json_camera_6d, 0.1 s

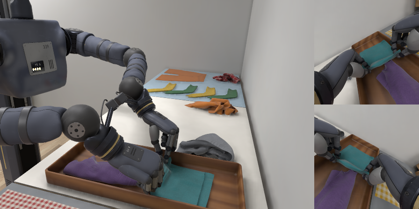R -13 188 538, 16 83 53, 96 -1 -26, 0, tips 16 38 123, 17 53 124, 7 45 63, -10 43 56, -22 42 51. L 19 151 643, 1 100 6, -94 -1 34, 0, tips 14 -39 126, 17 -53 126, 6 -45 63, -10 -43 56, -22 -42 51. Base. Camera 401, 4 -94 -34
{"right": {"position": [-0.013, 0.188, 0.538], "rotation": [0.210, -0.555, 0.805, 0.965, -0.015, -0.263], "gripper": 0.000, "thumb": [0.016, 0.038, 0.123], "index": [0.017, 0.053, 0.124], "middle": [0.007, 0.045, 0.063], "ring": [-0.010, 0.043, 0.056], "little": [-0.022, 0.042, 0.051]}, "left": {"position": [0.019, 0.151, 0.643], "rotation": [-0.342, 0.057, -0.938, -0.940, -0.011, 0.342], "gripper": 0.000, "thumb": [0.014, -0.039, 0.126], "index": [0.017, -0.053, 0.126], "middle": [0.006, -0.045, 0.063], "ring": [-0.010, -0.043, 0.056], "little": [-0.022, -0.042, 0.051]}, "base": [0.000, 0.000, 0.000]}

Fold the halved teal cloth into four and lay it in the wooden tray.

{"right": {"position": [-0.013, 0.188, 0.538], "rotation": [0.210, -0.555, 0.805, 0.965, -0.015, -0.263], "gripper": 0.000, "thumb": [0.017, 0.051, 0.118], "index": [0.019, 0.042, 0.119], "middle": [0.007, 0.045, 0.063], "ring": [-0.010, 0.042, 0.056], "little": [-0.021, 0.041, 0.051]}, "left": {"position": [0.019, 0.150, 0.643], "rotation": [-0.342, 0.057, -0.938, -0.940, -0.009, 0.342], "gripper": 0.000, "thumb": [0.017, -0.061, 0.118], "index": [0.020, -0.031, 0.117], "middle": [0.006, -0.045, 0.063], "ring": [-0.010, -0.043, 0.056], "little": [-0.022, -0.042, 0.051]}, "base": [0.000, 0.000, 0.000]}
